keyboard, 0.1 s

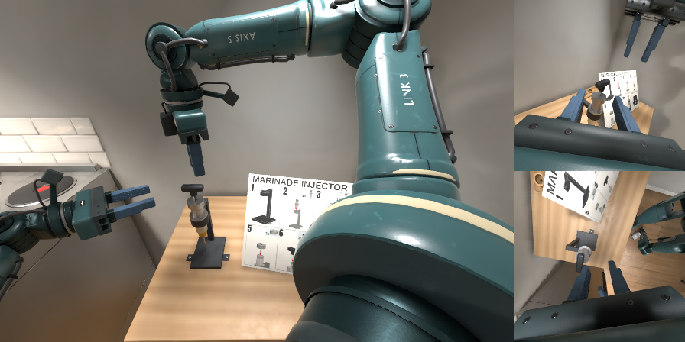R -127 203 352, 1 100 0, 44 -1 -90, 33. L -255 281 345, 80 9 59, 60 -1 -80, 50. Base. Head -49 32. Camera 1352, 0 52 85, 100 0 0

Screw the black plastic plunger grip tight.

esc
